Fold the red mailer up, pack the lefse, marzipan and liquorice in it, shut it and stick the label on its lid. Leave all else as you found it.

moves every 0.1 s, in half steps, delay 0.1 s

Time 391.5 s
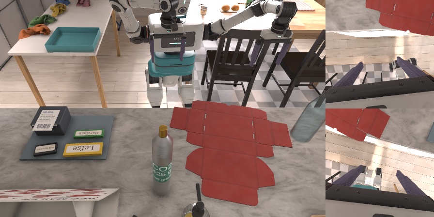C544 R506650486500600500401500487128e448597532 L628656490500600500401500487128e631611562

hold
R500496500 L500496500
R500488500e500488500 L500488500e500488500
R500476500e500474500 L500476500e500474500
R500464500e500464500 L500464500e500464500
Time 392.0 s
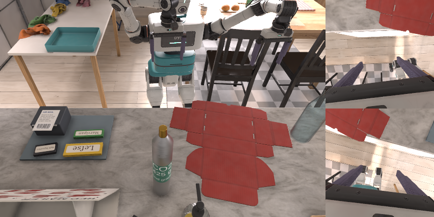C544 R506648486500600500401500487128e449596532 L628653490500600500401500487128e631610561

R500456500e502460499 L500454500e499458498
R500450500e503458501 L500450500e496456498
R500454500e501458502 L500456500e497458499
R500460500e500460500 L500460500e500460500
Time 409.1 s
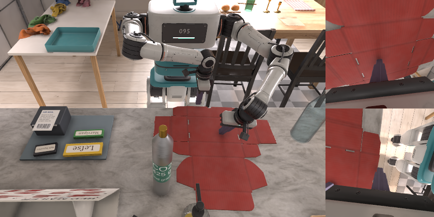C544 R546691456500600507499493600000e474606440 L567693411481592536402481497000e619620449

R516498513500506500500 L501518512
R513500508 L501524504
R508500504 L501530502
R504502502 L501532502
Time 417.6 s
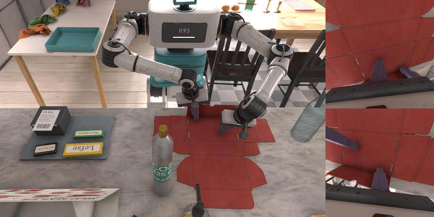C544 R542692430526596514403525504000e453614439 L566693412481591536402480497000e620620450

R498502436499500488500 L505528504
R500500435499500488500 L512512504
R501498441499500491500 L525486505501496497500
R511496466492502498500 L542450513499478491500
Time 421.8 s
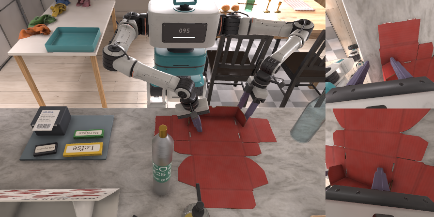C544 R544694414533594505406533502000e453618439 L594691436479598495499495400080e658614496

L443502490508502519460e485490467
Re507510500 L448504501502502511460e490494478
L453500502
L459500496501500502460
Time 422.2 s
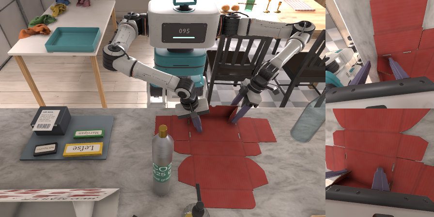C544 R544694414533594505406533502000e453618439 L582691434468595500498500400058e655612488

L473502496500500500466
L487502499
L496502501
L499502498501500502500
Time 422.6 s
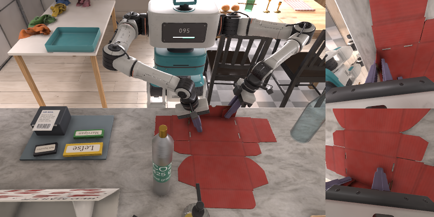C544 R544694414533594505406533502000e453617439 L577691434468595500498499400014e653612483

hold
L502504496501500502486
hold
R500532500502500503500 L503504498
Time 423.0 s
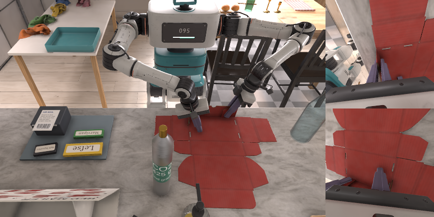C544 R544694414534594505406533502000e453617439 L576691434467595500499500400009e653612483

hold
hold
L503504498500502500540
L503504498500502500540
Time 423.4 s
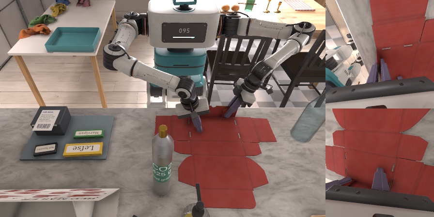C544 R544694414533594506406533502000e454617438 L576691434467595500499500400009e653612483

L503504498502502499540
L503504498502502499540
L501502497501502502540
L501502497501502502540
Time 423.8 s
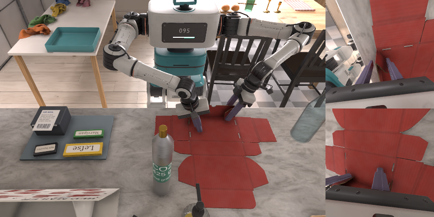C544 R544694414533594506406533502000e454617438 L577691435468595500499500400049e653612483

L501502497500500500540
L501502497500500500540
L499502496500500500532
hold
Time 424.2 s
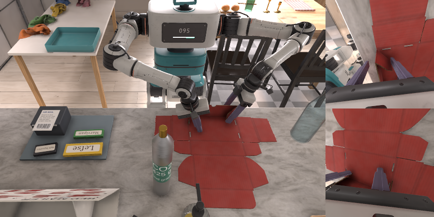C544 R544694414533594506406533502000e454617438 L577691435468595500498500400091e653612484

hold
hold
L503502486
L503500469
L504500456
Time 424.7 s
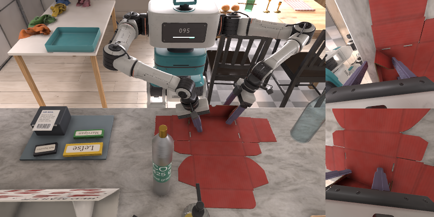C544 R544694414533594505406533502000e454617438 L577691434468595500498499400092e653612483

L507502449
R500524500 L521502459
R500512500 L537500480
R491502490499500506500 L559498494501500494500
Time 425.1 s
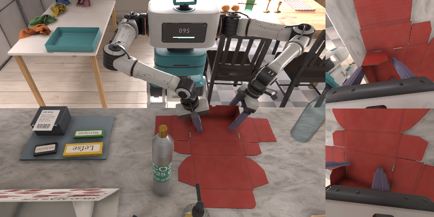C544 R544694414533594506406533502000e454617438 L579690425468595501498500400092e650612479

R473494470495500513500 L577498499500500483500e510486522
R460490455491502518500 L579496488498500472460e502482506
R459484450491502518500 L569494466498500465460e484478477
R458484451489500519500 L550496452498518468460
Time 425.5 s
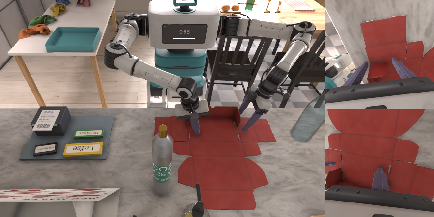C544 R539693408525597502403525502000e455614438 L594690423478598500498500400092e652610483

R455490455490500521500 L530498448494552477500
R453492459490500521500 L516498448493576483460
R449494464489500519500 L513498448493584486460
R445500469491502518500 L507498447493584486460
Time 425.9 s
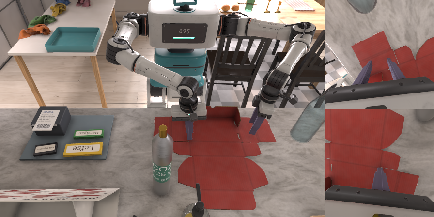C544 R529690398510599495400510501000e458610439 L602689412497600500465499406052e646607473

R442504474492502520500 L505502446493584486460e470494467
R445506479491502518500 L502506446493584486461
R450508483491500518500 L499506445493582486500
R458506487493500514500 L496510452493578486500
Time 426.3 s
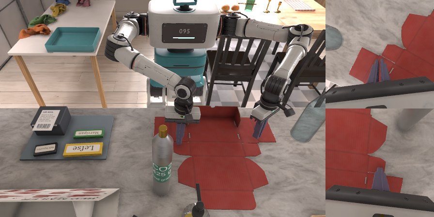C544 R517690392496599488400496502000e457607439 L603689400506600494416502446000e640607466

R469504490 L493510457494574487500
R479504495 L494510466496556491500
R492504498 L497506473496532493500
L499504484498514497500
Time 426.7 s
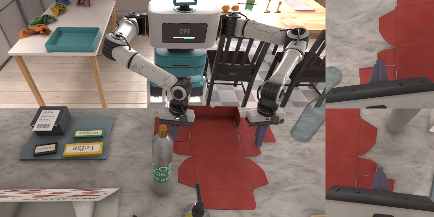C544 R510691390490598485401490502000e455607439 L602691391510599486401509495000e636608462

hold
hold
hold
hold
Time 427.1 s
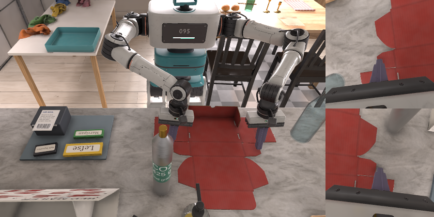C544 R510691390490598485401490502000e455607439 L602691389511598484401511501000e635609461

hold
R499500503 L499500503
R501498504 L501500504
hold
hold
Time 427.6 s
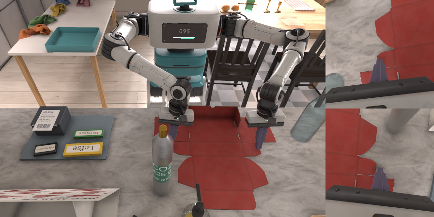C544 R510691391490598485401490502000e455606439 L602691389511598484401511501000e635609461

hold
R496502493498498501500
R493504490 L498502501
R494514492501498502500 L496510498
R499524496 L492522496
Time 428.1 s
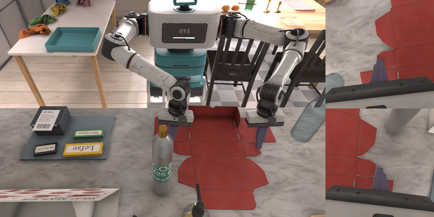C544 R509692389489598484401489501000e455607439 L602691390511598484401511501000e635609461

R504522499 L494530494
R508514502 L498532497
R517512500 L499532498
R524510500
